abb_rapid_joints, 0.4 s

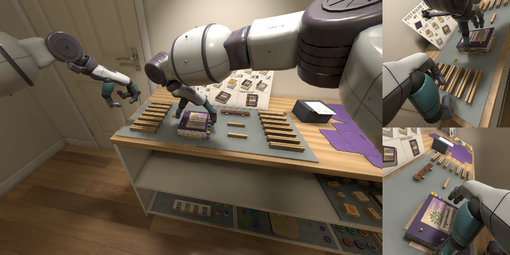R joints 144 -1 -114 74 -83 107 -20, 791 97 58, 9 0 -100, -1 -100 0, 119, tips 21 -21 148, 30 137 149, 6 138 151. L joints 139 74 -94 103 103 -60 -12, 742 388 121, -1 0 -100, -77 64 0, 16, tips 24 -33 133, 26 -84 135, 8 -55 93. Torso joints 271. Base. Camera 266 16 413, 78 15 -61, 18 -98 0
T_ROB_R: MoveAbsJ [144.3,-1.2,-113.5,74.1,-82.9,106.6,-19.7], vmax, fine, tool0;
T_ROB_R: g_MoveTo 119.0;
T_ROB_R: Set_thumb [21.3,-20.8,147.8];
T_ROB_R: Set_index [29.9,137.3,149.1];
T_ROB_R: Set_middle [5.8,137.7,150.6];
T_ROB_L: MoveAbsJ [138.8,73.6,-94.4,102.5,102.6,-60.3,-12.2], vmax, fine, tool0;
T_ROB_L: g_MoveTo 16.2;
T_ROB_L: Set_thumb [24.2,-32.6,133.3];
T_ROB_L: Set_index [25.6,-83.8,135.2];
T_ROB_L: Set_middle [8.5,-54.7,92.5];
Set_torso [271.0];
Set_base [0.0,0.0,0.0];

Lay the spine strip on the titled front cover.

T_ROB_R: MoveAbsJ [144.9,-1.1,-113.2,74.0,-82.7,107.1,-20.0], vmax, fine, tool0;
T_ROB_R: g_MoveTo 118.9;
T_ROB_R: Set_thumb [21.0,-20.7,147.4];
T_ROB_R: Set_index [29.8,137.2,149.0];
T_ROB_R: Set_middle [5.9,137.9,150.9];
T_ROB_L: g_MoveTo 16.1;
T_ROB_L: Set_thumb [24.1,-32.2,133.3];
T_ROB_L: Set_index [25.6,-83.9,135.1];
T_ROB_L: Set_middle [8.5,-54.8,92.6];
Set_base [0.2,-0.1,0.0];
